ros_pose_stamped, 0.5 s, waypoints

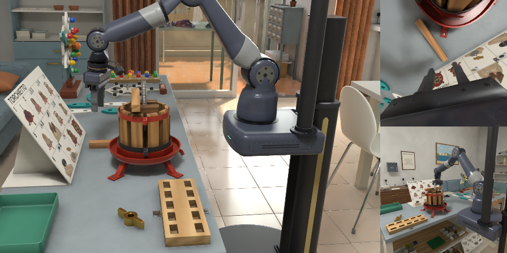R 623 10 159, 6 -1 -100, 28 96 0, 46. Base. Camera 493 1378 587, -13 -93 -35, -99 13 2
pose: {position: {x: 0.6233, y: 0.0102, z: 0.1590}, orientation: {x: 0.141, y: 0.990, z: -0.003, w: 0.031}}
gripper: {position: 0.0462}
base: {forward: 0.0000, left: 0.0000, turn_left: 0.000}

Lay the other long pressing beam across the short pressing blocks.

pose: {position: {x: 0.6263, y: -0.0005, z: 0.0640}, orientation: {x: -0.009, y: 1.000, z: 0.001, w: -0.001}}
base: {forward: 0.0000, left: -0.0001, turn_left: 0.000}
